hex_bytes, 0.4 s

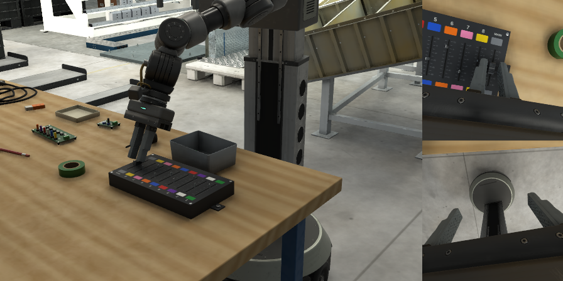R -98 190 1548, 0 100 0, -87 0 50, 110. L -178 476 1132, -30 88 -36, -76 0 65, 19. Camera 533, -1 36 93, 100 2 0

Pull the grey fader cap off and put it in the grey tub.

8008008008008008000007E4806822800800800D46
